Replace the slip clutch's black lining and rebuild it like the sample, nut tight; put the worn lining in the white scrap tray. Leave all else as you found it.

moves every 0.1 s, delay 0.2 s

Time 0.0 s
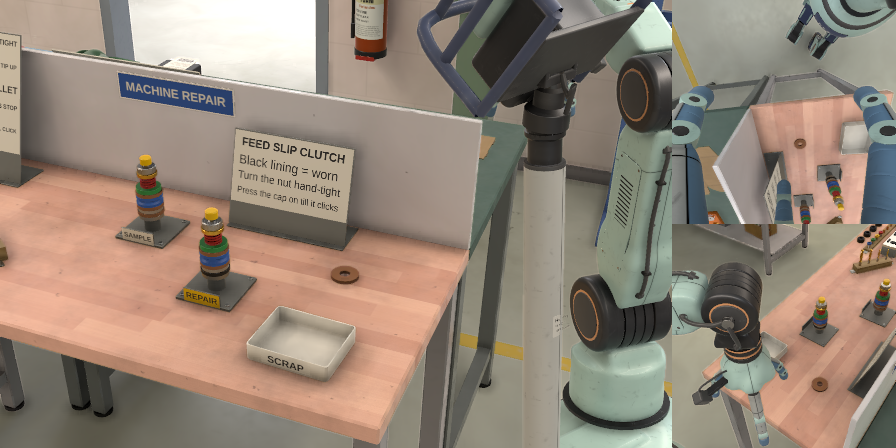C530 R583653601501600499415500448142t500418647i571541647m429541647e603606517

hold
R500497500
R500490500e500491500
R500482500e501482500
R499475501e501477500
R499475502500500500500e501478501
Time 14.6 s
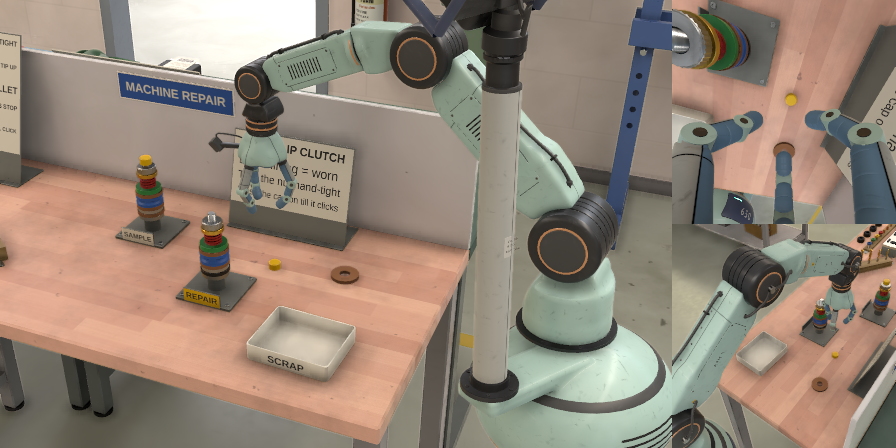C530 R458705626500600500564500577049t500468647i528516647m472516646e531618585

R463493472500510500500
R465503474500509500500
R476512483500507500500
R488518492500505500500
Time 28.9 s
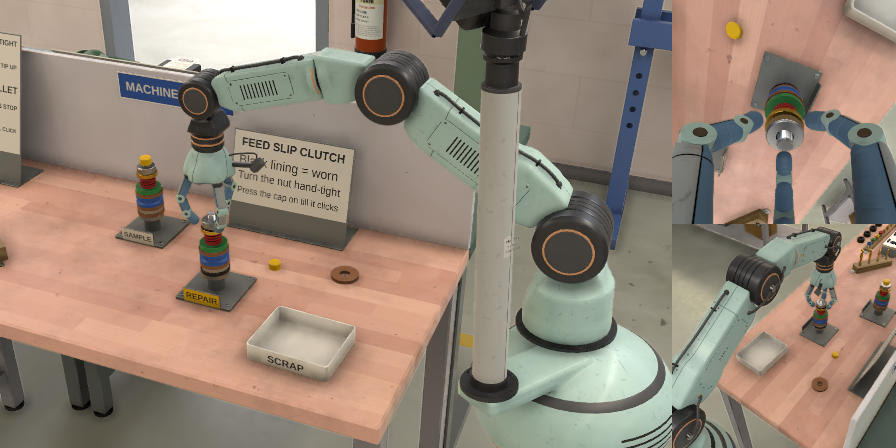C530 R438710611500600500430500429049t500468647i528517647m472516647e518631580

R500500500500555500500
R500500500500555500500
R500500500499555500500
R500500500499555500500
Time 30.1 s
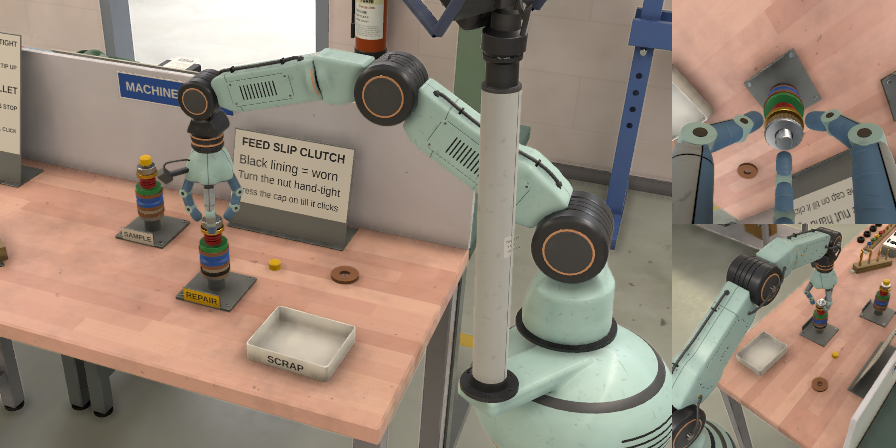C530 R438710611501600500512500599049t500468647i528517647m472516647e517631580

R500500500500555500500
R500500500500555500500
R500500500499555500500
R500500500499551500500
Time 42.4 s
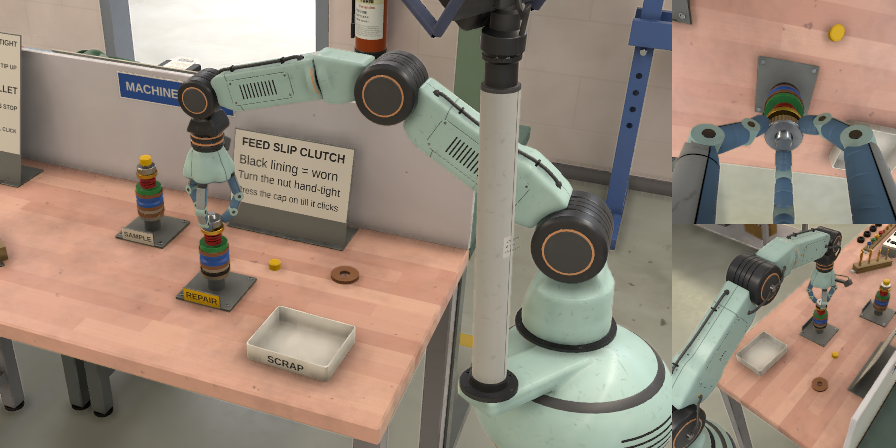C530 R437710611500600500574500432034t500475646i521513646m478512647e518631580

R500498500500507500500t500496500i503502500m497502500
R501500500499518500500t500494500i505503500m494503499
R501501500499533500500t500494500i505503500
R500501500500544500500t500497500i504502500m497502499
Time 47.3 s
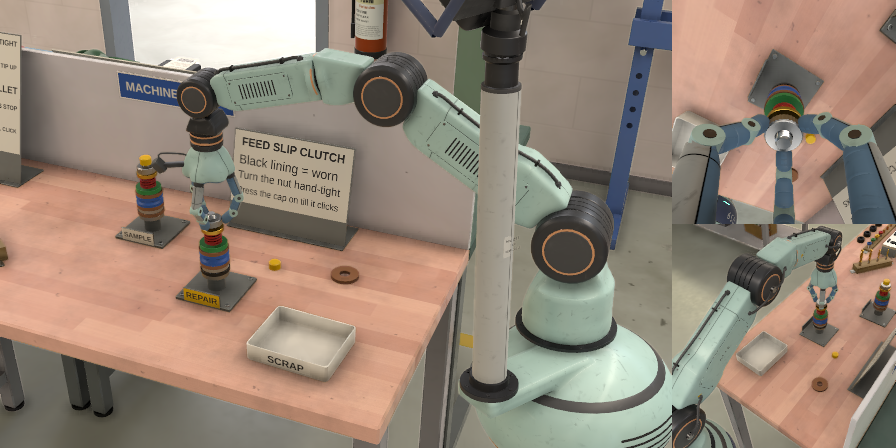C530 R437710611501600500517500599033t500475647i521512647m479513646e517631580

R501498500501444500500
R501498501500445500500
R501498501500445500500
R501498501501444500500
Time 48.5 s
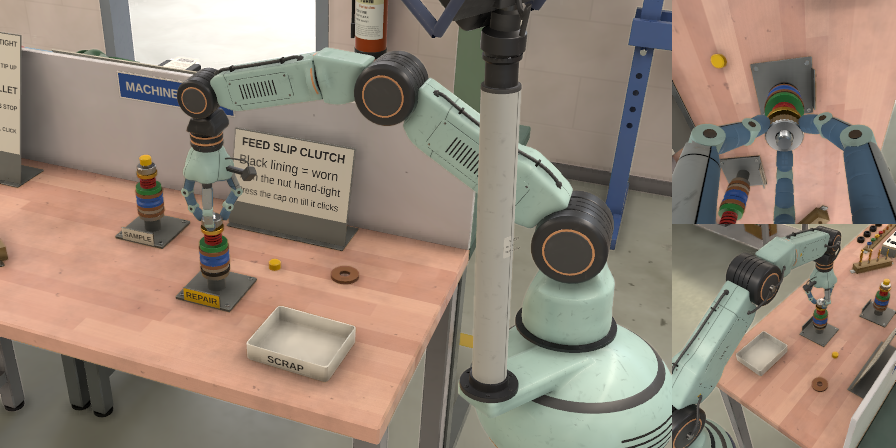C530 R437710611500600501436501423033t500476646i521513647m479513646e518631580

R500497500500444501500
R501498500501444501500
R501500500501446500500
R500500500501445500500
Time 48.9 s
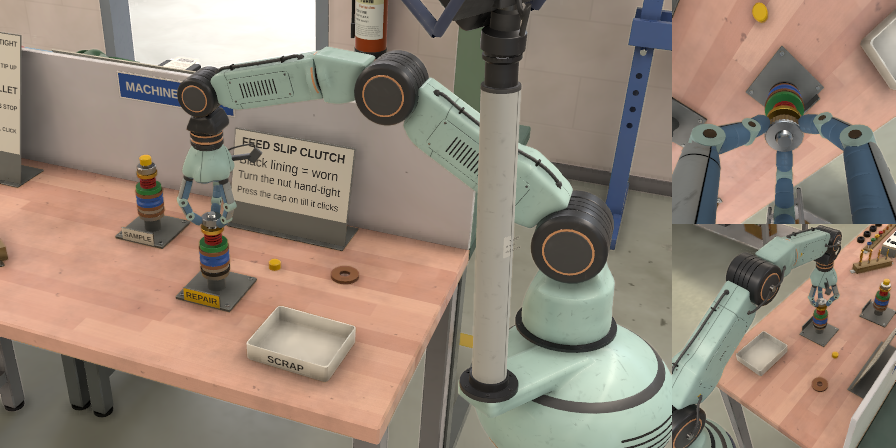C530 R437709611499600500502500400033t500476646i521512646m479513646e518630580

R500499500500449500500
R500499500500468500500
R500500500500489500500
R500500500
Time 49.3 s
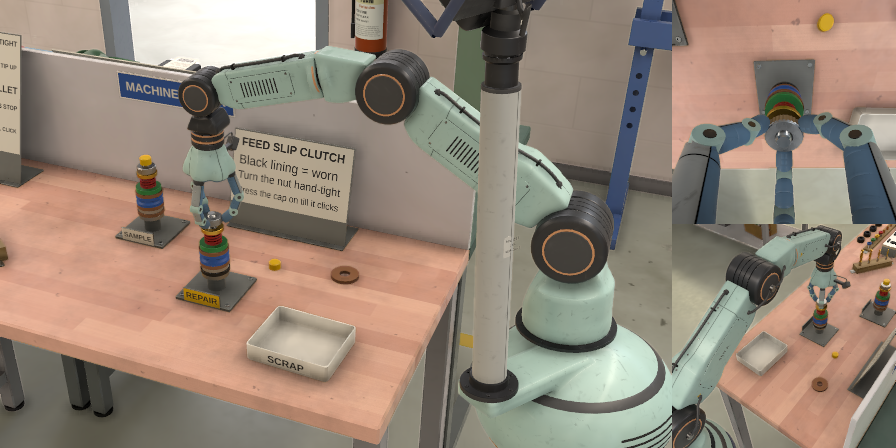C530 R438709611500600499573500432033t500476646i521512646m478513646e518630580

hold
R500498500
R500492500
R501484500
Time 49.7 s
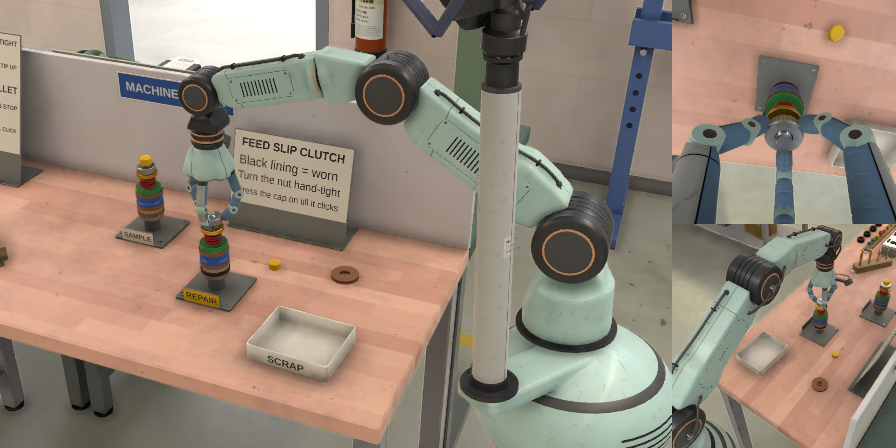C530 R438709611500600499574500433033t500476646i521512646m478513646e518631580

R502478499500502500500
R507475498500504500500
R520480496500506500500
R534489492500509500500
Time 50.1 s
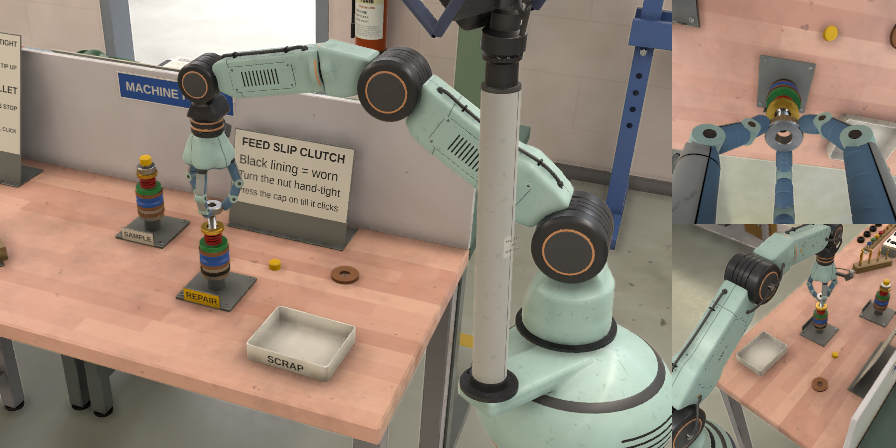C530 R439700610499600499572500430033t500476646i521512646m478513646e520627580

R544496490500512500500
R549501489500512499500
R549506488500513499500
R549511488500514499500
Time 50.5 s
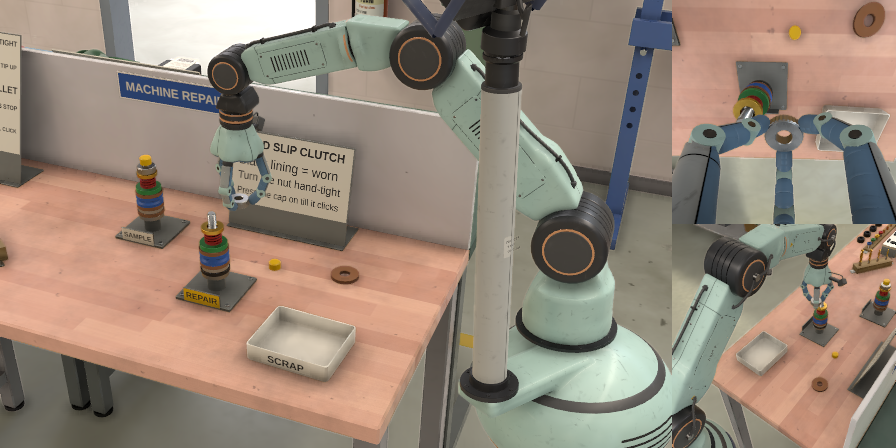C530 R457698606499600500560500420033t500476646i521512646m478513646e535610576

R548516489499514499500
R546521490499515499500
R542527490500516499500
R538533491500516499500
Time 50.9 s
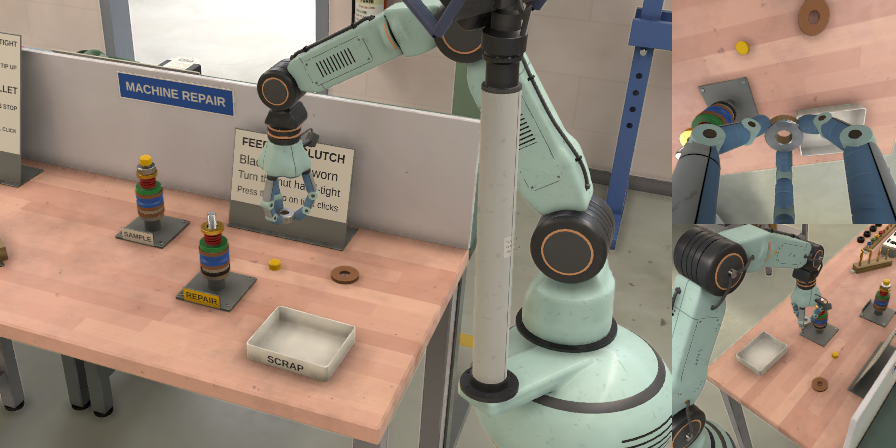C530 R477704601499600500541500409033t500476646i521512646m478513646e549600572

R531538493500516499500
R525542494500515499500
R520547495500515500500
R514548497500514500500
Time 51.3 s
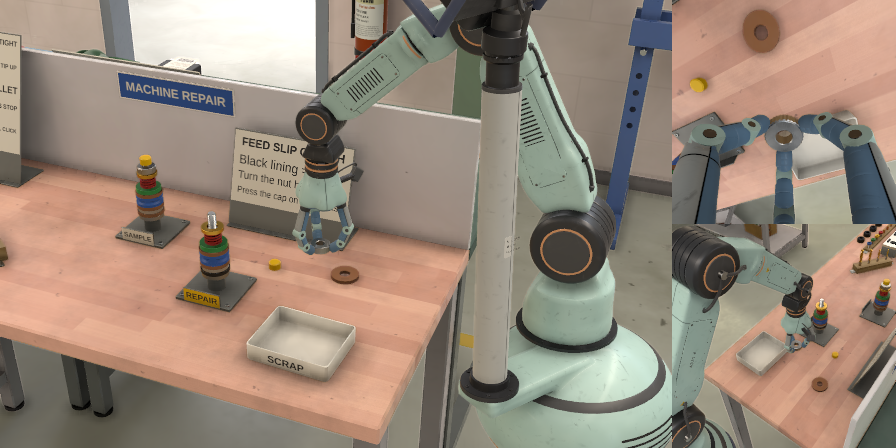C530 R492721598500600500518500402033t500476646i521512646m478513646e551599572

R509546499500512500500
R504541499500510500500
R502530499500507500500
R501519500
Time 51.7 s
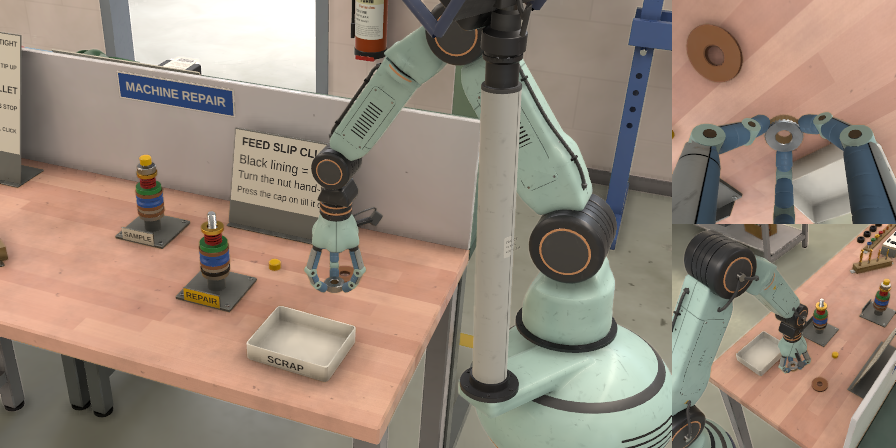C530 R496741597500600500499500400033t500476646i521512646m478513646e542606578

R500511500500501500500
R500508500
R500504500
hold
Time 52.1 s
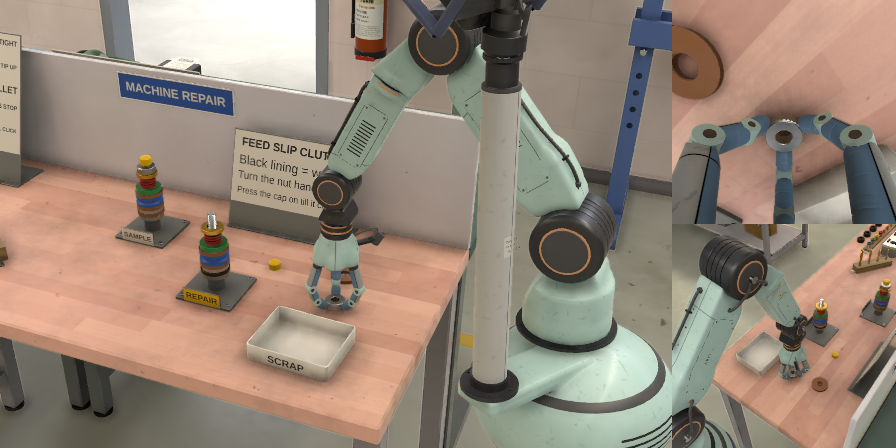C530 R497748597500600500496500400033t500476646i521512646m478513646e538610580

hold
R500502500t500509496i489493495m510493495
Rt500500499i499500500m501500500
Rt500498500i502501500m498501500
Rt500496500i504502500m497502500
Rt500490500i510506500m491505500
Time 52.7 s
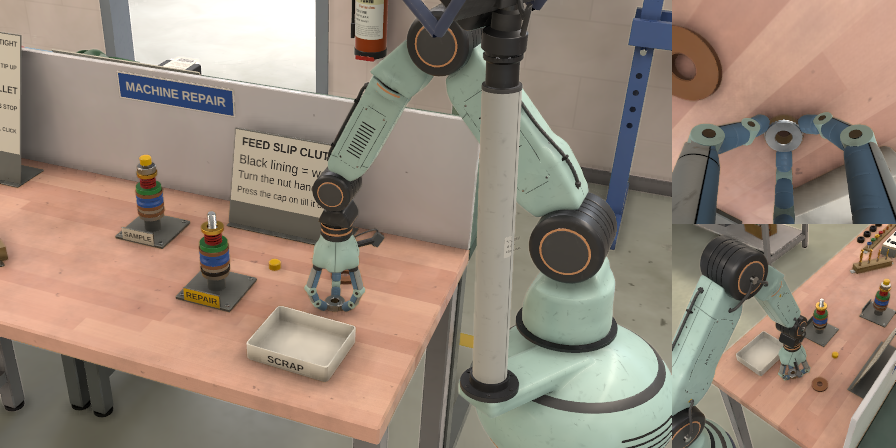C530 R497748597500600500496500400036t500473646i522513646m477513646e538610580

Rt500483500i516509500m486508500
Rt500482500i517510500m484509500
Rt500486500i515508501m486508500
Rt500495500i511506501m490506500
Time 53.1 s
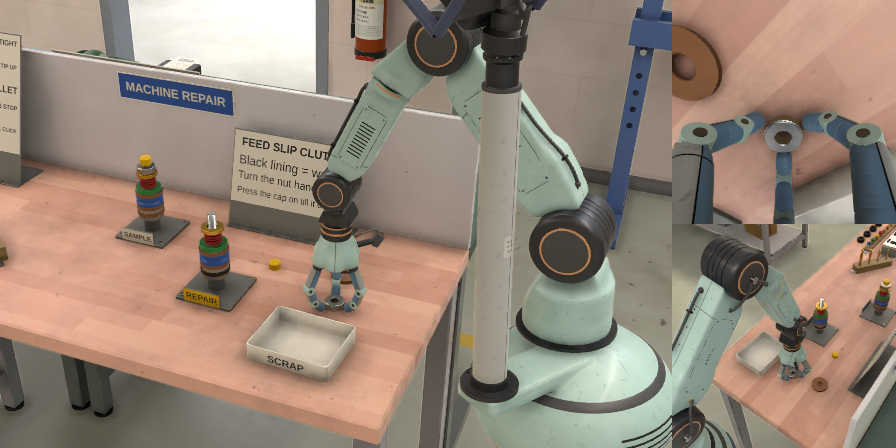C530 R497748597500600500496500400056t500463646i530518645m469518646e538610580

Rt500503500
Rt500505500m499500500
Rt500505500i505503501m505497500
Ri503502502m506496501
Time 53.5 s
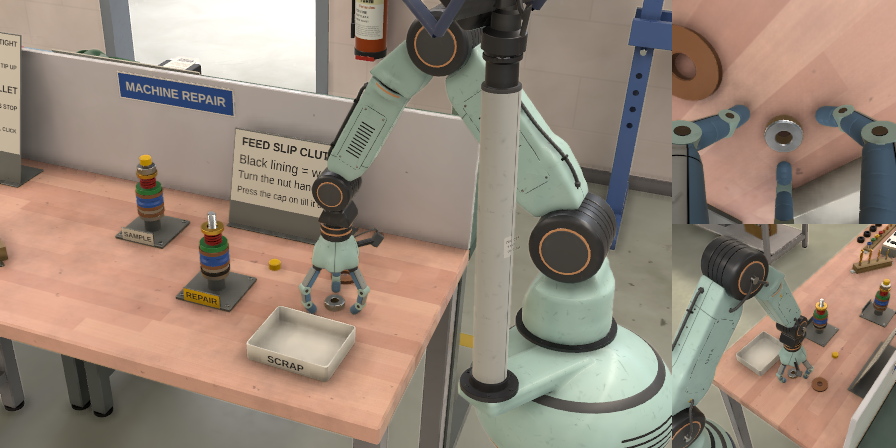C530 R497748597500600500496500400075t500457646i539522646m458525646e538610580

Ri502501502m506497501
Ri498499501
Rt500505499i493496499m507496499
Rt500513497i484491496m515491496
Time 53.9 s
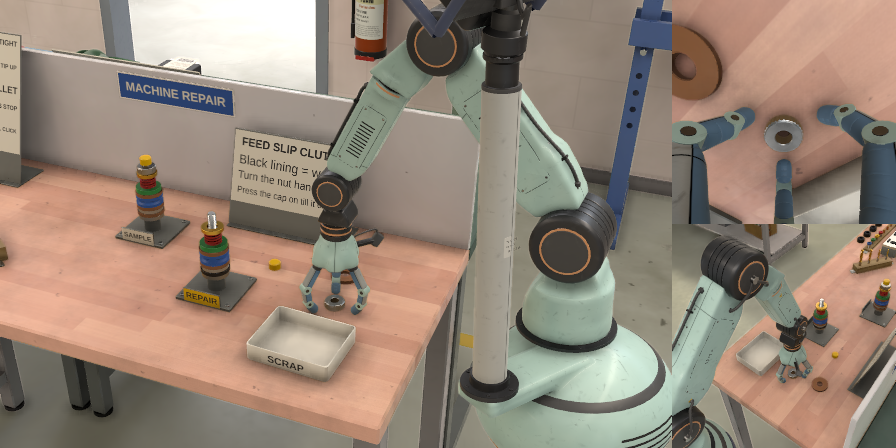C530 R497748597500600500496500400070t500459646i539522646m462522647e538610580

Rt500518495i476486493m523487492
R500496500t500496501i501501501m497502501
R500487500t500489503m490506503
R500474500500501500500t500485503i514509504m485509504
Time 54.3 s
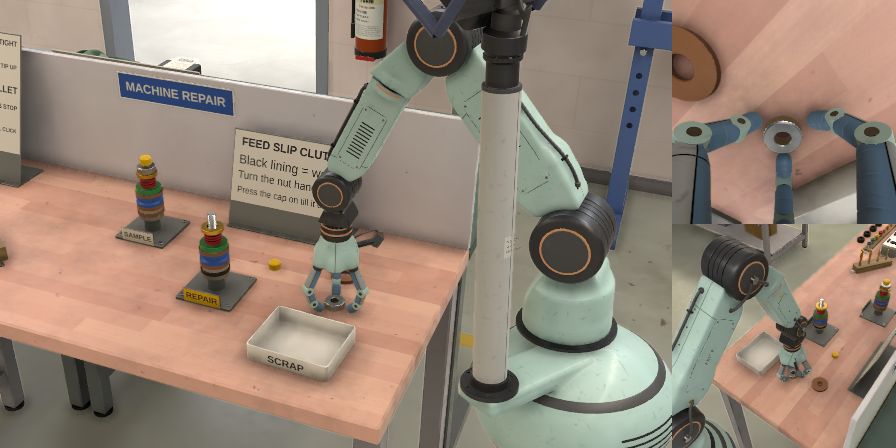C530 R497747597500600500496500400038t500472643i523513643m478513643e538609579

R498459500500503500500t500494501i506504501m493504501
R494450501500504500500t500499500m498501500
R489448502500505500500
R483450504500506500500
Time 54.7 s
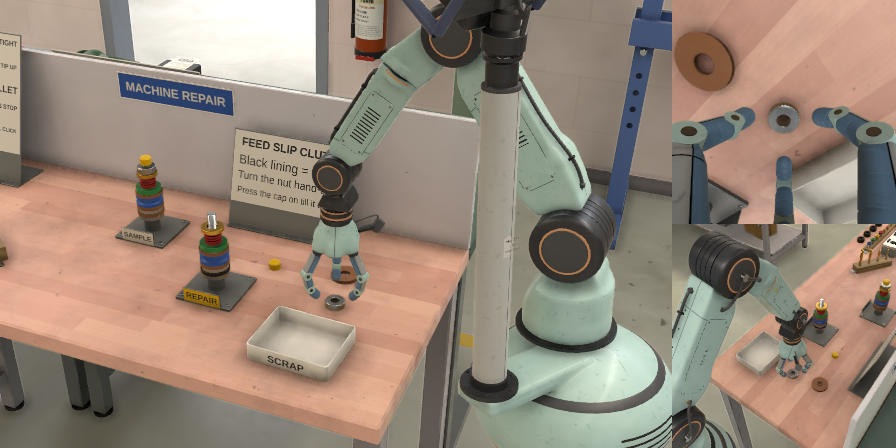C530 R496734597500600500493500400067t500458646i535521646m464521647e548602575

R476453506500506500500
R469459507499506499500
R461464509499507499500
R456471510500506500500
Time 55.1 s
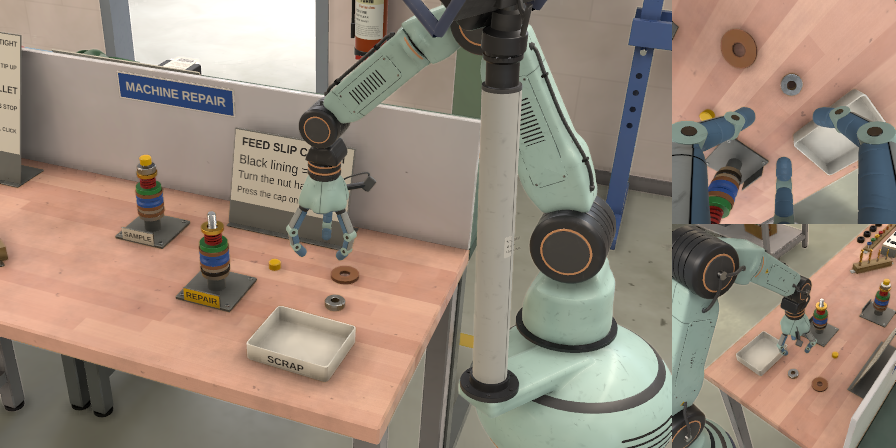C530 R487712599500600501484500401066t500459646i535521646m464521646e552599571

R453478511500506500500
R450484511500506500500
R448489512500505501500
R447493512500505501500
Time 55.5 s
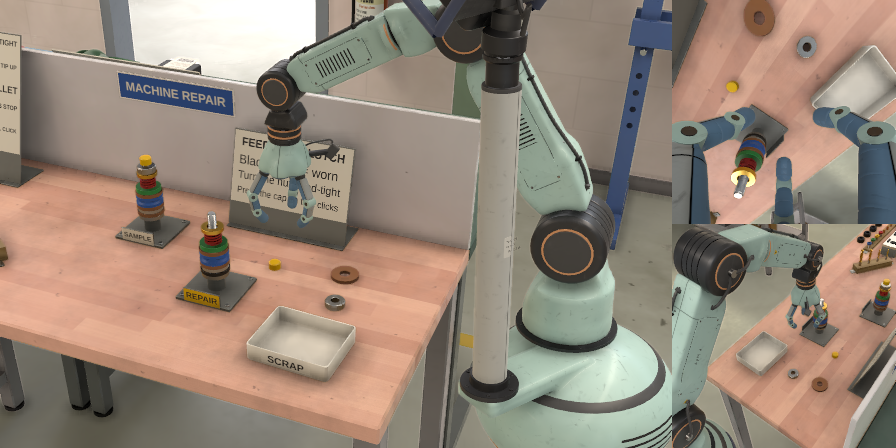C530 R465699604501600500473500404066t500459646i535521646m464521646e541606574

R447498512500505501500
R454505511500505501500
R465512508500504501500
R479521505500503501500
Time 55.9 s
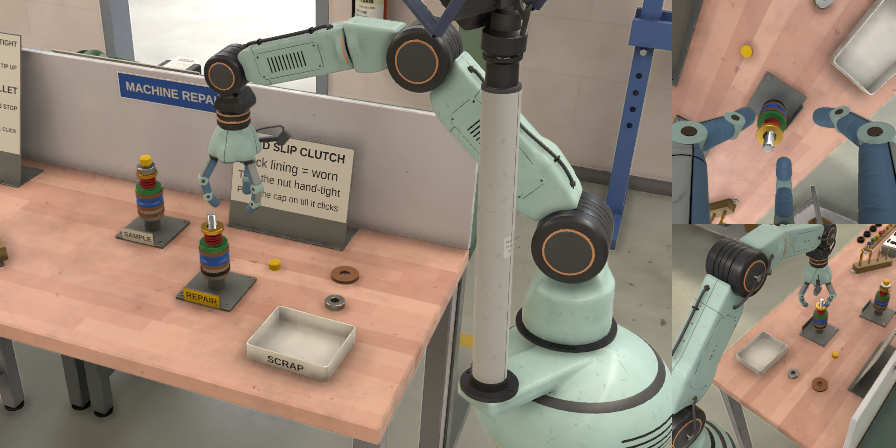C530 R445698609501600500467500406066t500459646i535521646m464521646e523623578

R491530503
R498536501
R500538500
R500538500
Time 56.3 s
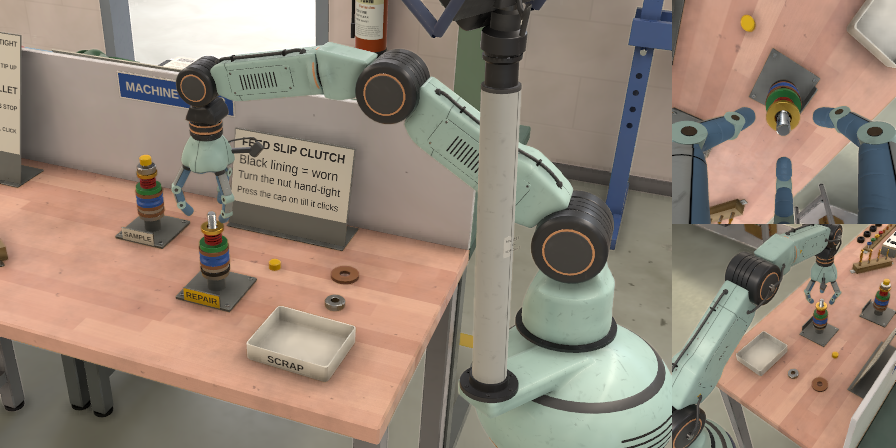C530 R437708611500600500464500407066t500459646i535521646m464521646e518631580

R500537500
R500532500
R500522500
R500511500
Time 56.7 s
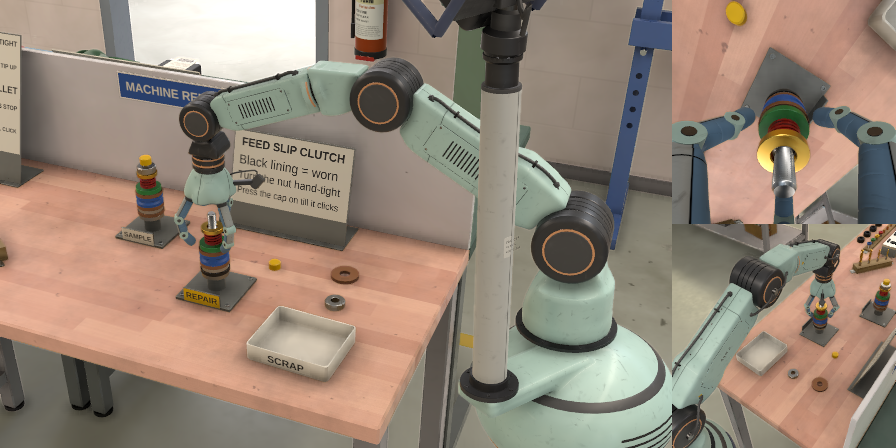C530 R438725610500600500464500407066t500459646i535521646m464521646e515636581

R500505500
hold
hold
hold
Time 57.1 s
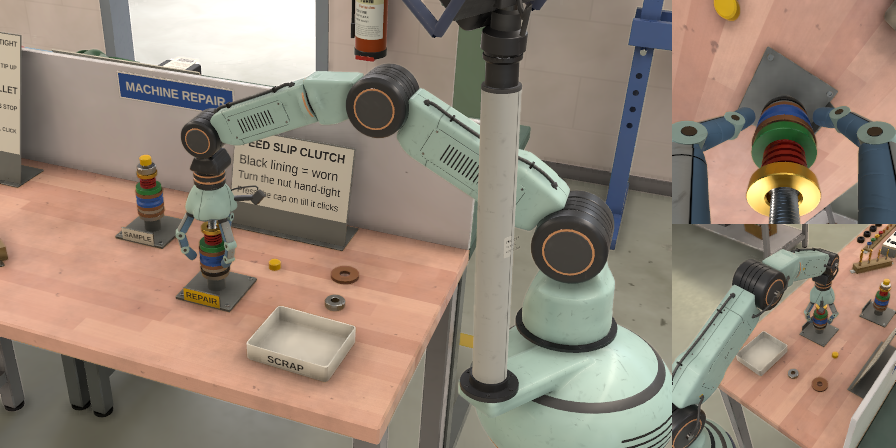C530 R437729611500600500464500407066t500459646i535521646m464521646e515637582

Rt500511500i490494500m510494500
hold
Rt500512500i490494500m510494500
Rt500505498i494496498m506497498
R500500500t500516494i480488491m520488491
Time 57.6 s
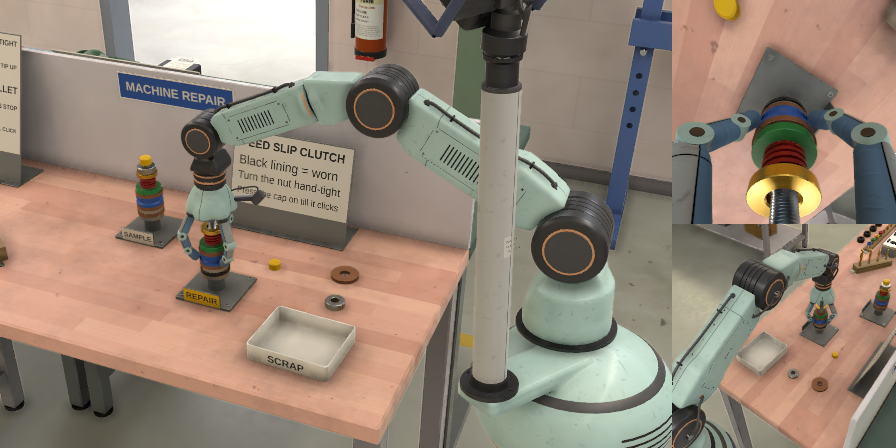C530 R438729611500600500464500407054t500466647i530518647m470518647e515637582

Rt500527488i467480482m533481482
Rt500531486i463478478m536479478
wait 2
Rt500529487
hold
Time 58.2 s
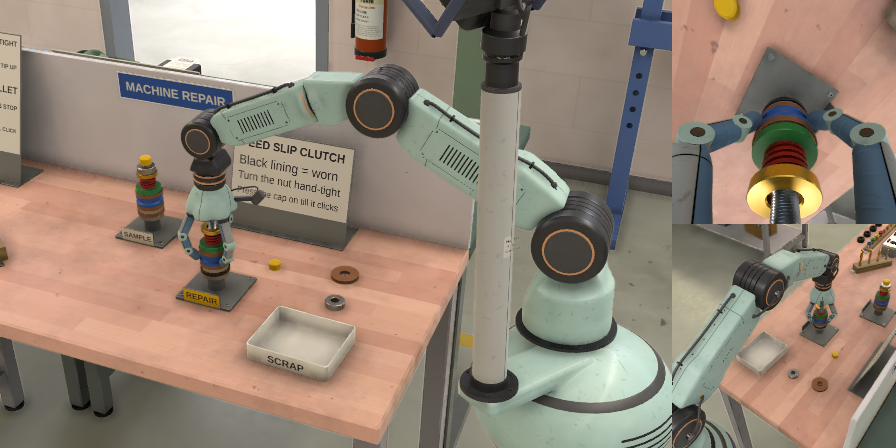C530 R437729611500600500464500407051t500467646i529517646m471517646e515637582

R500498500
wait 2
R500495499
R500490499
R501483500
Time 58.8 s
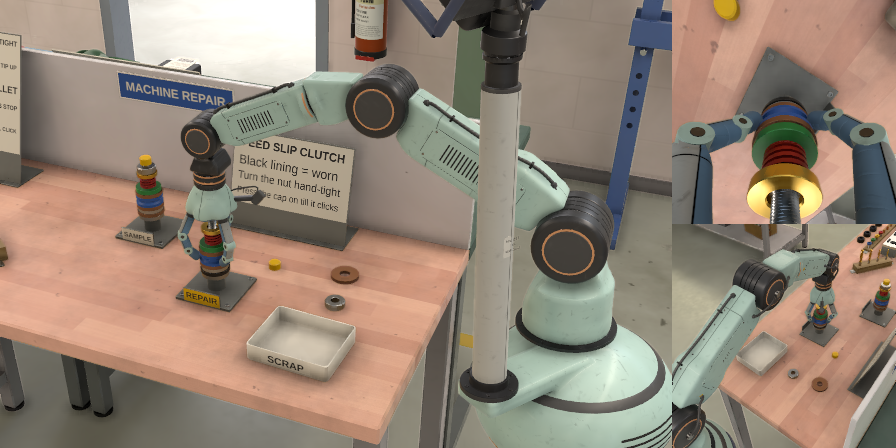C530 R437729611500600500464500407051t500467646i529518646m471516646e515637582

R501476500
R501468500
R500464499
R501465499i464478478m536481479
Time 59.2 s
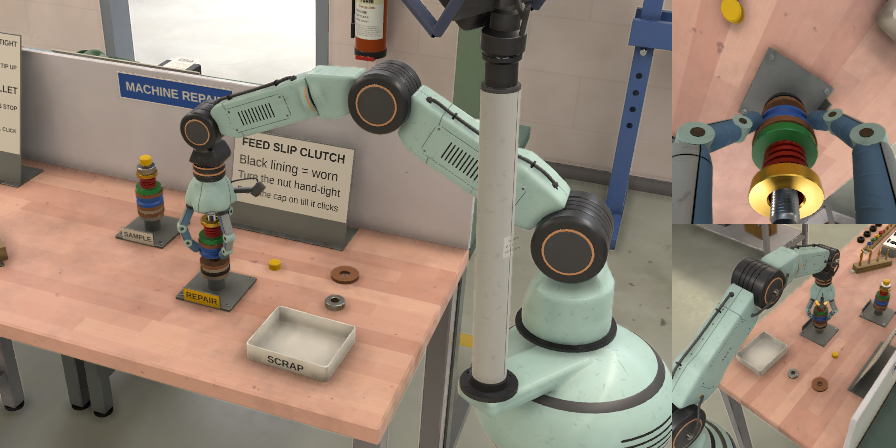C530 R438722611500600500464500407051t500467646i529518646m471516646e516633581

R501468500
R501475499
R500483500
R500491500
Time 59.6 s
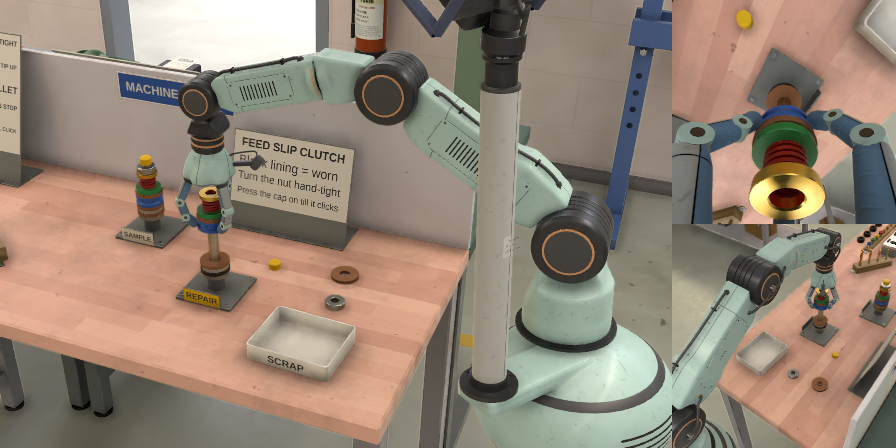C530 R438707610500600500464500407051t500467646i529518646m471517646e518630580

hold
hold
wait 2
R501499500
hold
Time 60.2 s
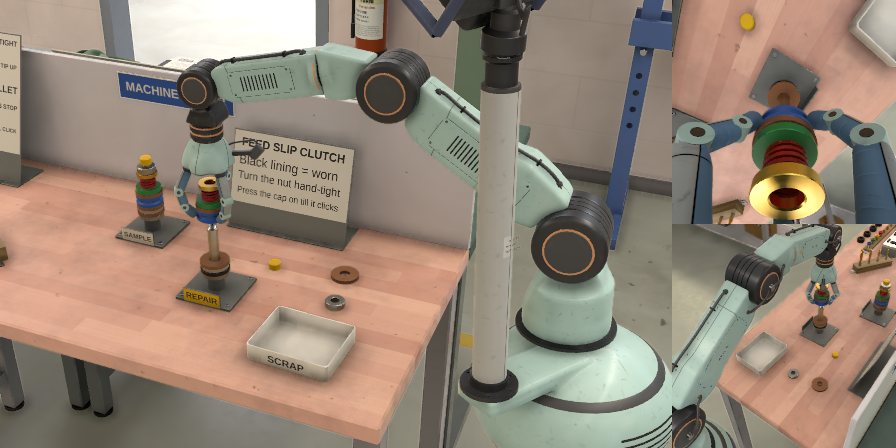C530 R437705611500600500464500407051t500467646i529518646m471517646e518630580

hold
R500498500
hold
hold
R501492500
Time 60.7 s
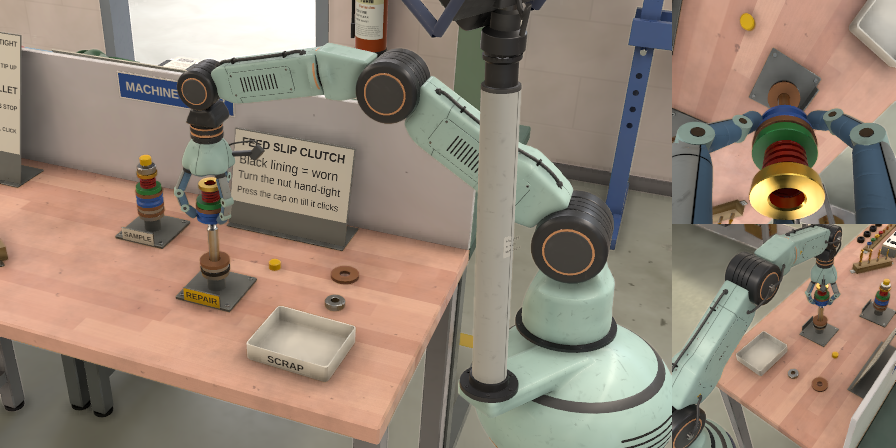C530 R437706611500600500464500407051t500467646i529518646m471517646e518630580

R501487499
R501481498500501500500
R502480494500502500500
R503483485500503500500
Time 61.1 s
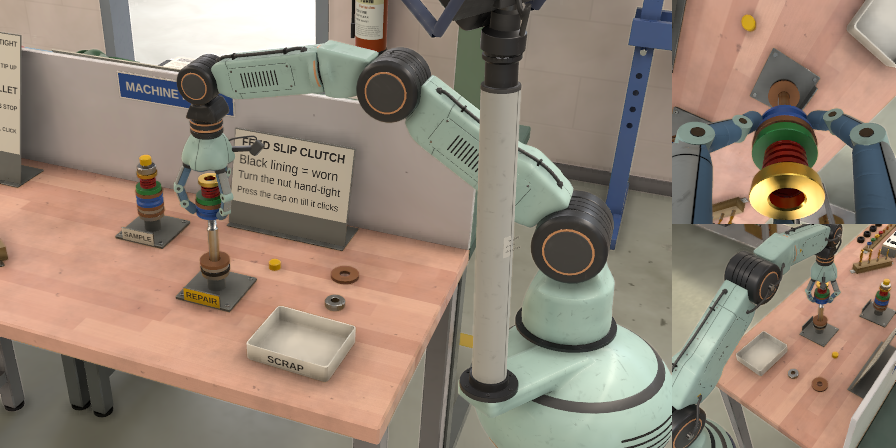C530 R438702610500600500463500407051t500467646i529518646m471517646e519629580

R505488475500504500500i465477478
R507496464500505500500
R508504456500506500500
R508515456500507500500
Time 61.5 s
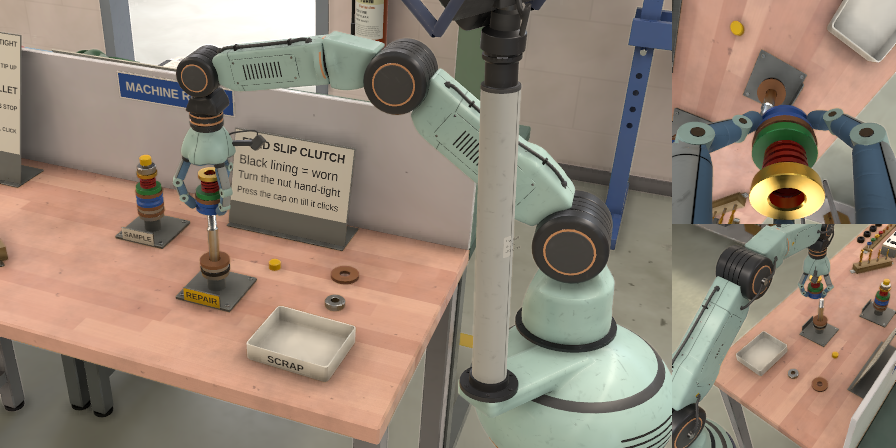C530 R440698598500600500456500410051t500467646i530517646m471517646e522622574

R507524461499507500500
R506534469499508499500
R505540476500508499500
R504545481500508500500
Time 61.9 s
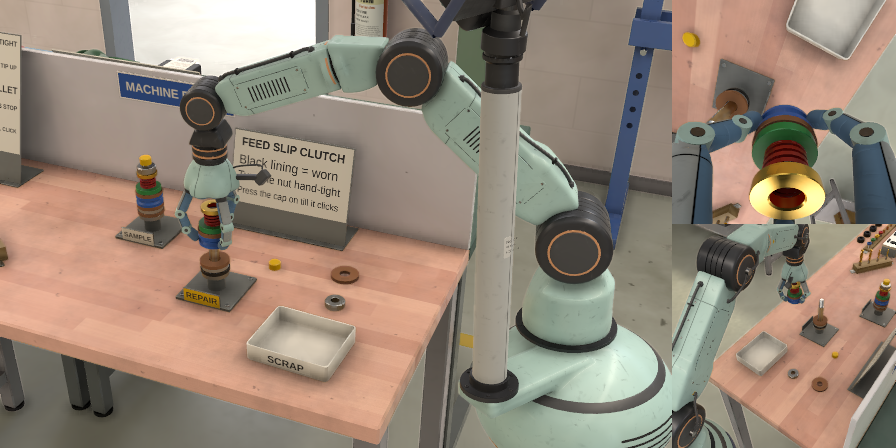C530 R442708583500600500448500415051t500467646i530517646m471517646e524618567

R503547486499507500500
R501546492499506500500
R501547495500506500500
R501539497500505501500
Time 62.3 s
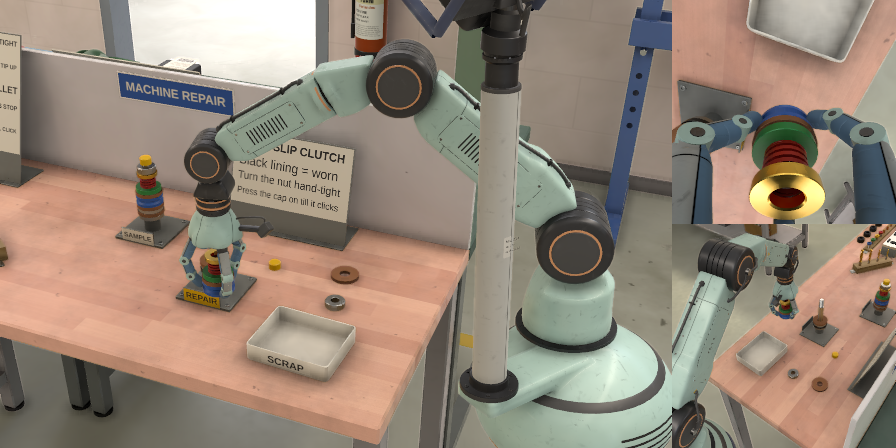C530 R444732576501600500438500422051t500467646i530517646m471517646e519623566

R501530498500504501500
R500518500500503500500
R500512500
R500508500
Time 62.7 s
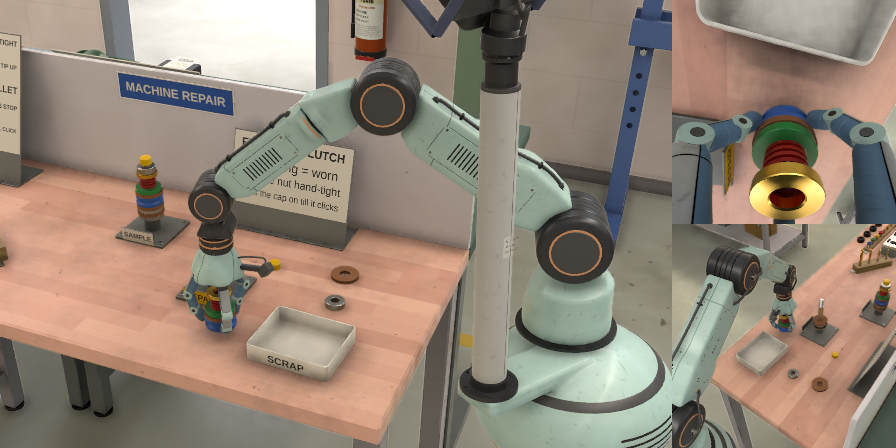C530 R444745576500600500434500425051t500467646i530517646m471517646e514630566

R501506500
R500502500i463479478m535481480
R500499500
hold
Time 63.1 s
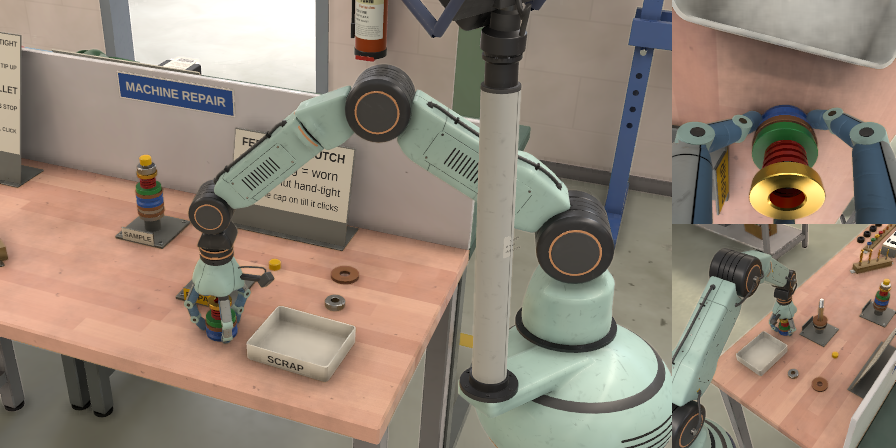C530 R444748576500600500434500425051t500467646i530517646m471517646e513632567

hold
R500500500t500520492i467480481m533482483
Rt500509500i484490496m516492497
Rt500482506i511506506m493505505
Rt500461503i532519503m464521503
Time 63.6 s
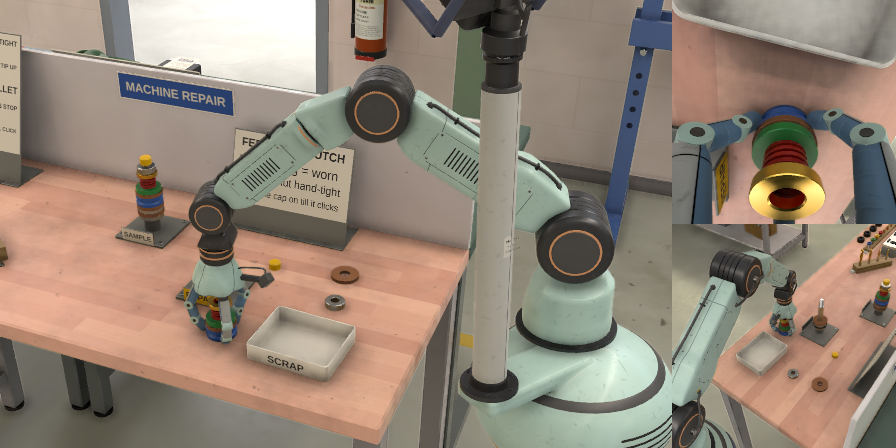C530 R444748576500600500434500425052t500466647i530517647m471517647e513632567

R501501500500500500500t500456499i537521500m464521500
R501503500
Rt500484496i523513494m482510495
Rt500495498i510506496
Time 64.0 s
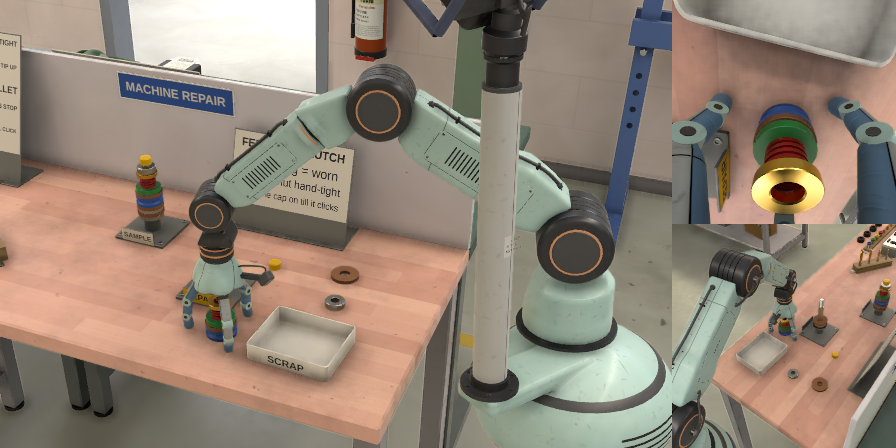C530 R444748576500600500434500425129t500424649i562535650m439536650e513632567

Rt500498499i505503498
Rt500498499m498501499
R500497500t500507500i492496500m507496499
R500490500t500514500i489494500m510494500
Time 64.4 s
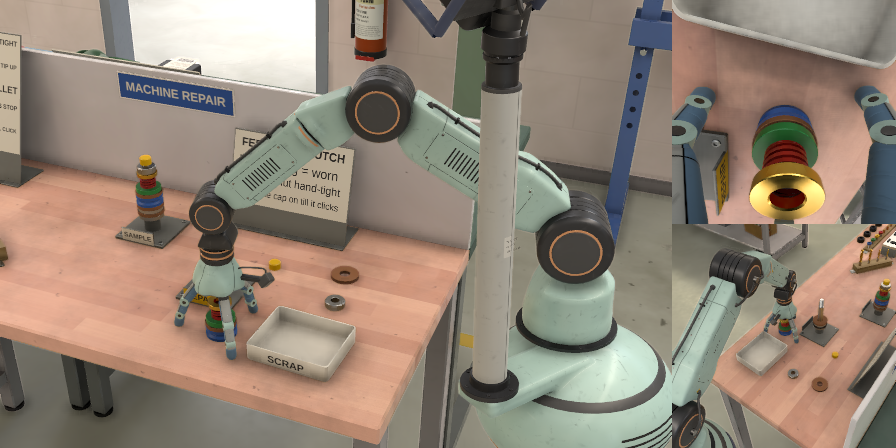C530 R444748576500600500434500425142t500419647i572541646m429541647e513632567

R500481500t500513500i490494500m510494500
R501473500t500509500i491495500m510494500
R501469500t500505500i490494500m510494500
R500467500t500504500i490494500m510494500
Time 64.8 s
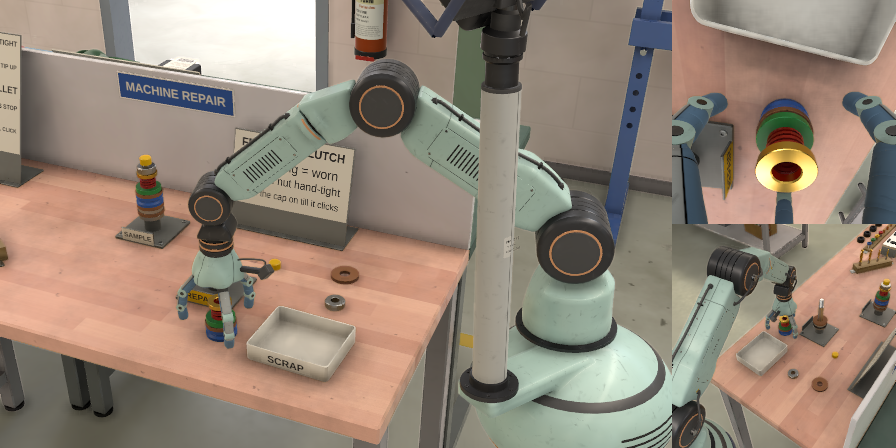C530 R444738576500600500434500425118t500433647i559534647m442533647e516628566

R500466500t500504500i490494500m510494500
R500465501498498501500t500506500i490494500m510494500
R500464503496496502500t500507500i490494500m510494500
R500464507495495503500t500508500i490494500m510494499
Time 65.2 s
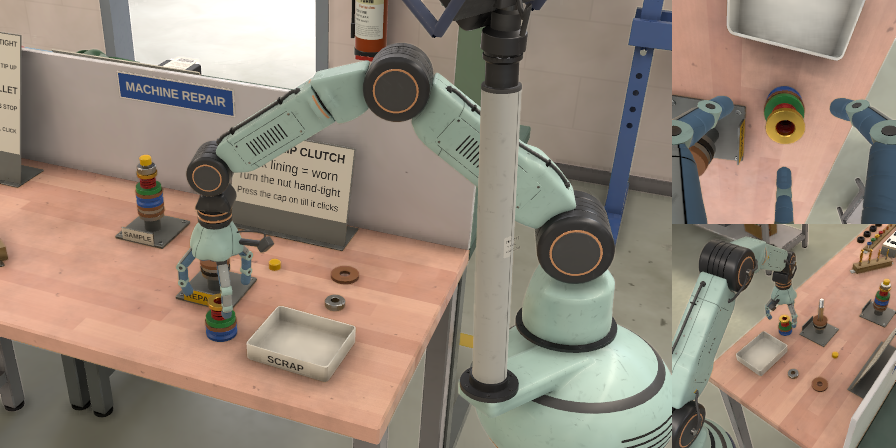C530 R444725576499600499435499424099t500438647i548528647m453527647e521621566

R499466511494494504500t500509499i490494495m510494494
R499467517493493504500t500509500i490494492m510494491
R498470522493493504500t500509500i489494487m511493487
R498474528493493504500t500511495i490494489m510494490
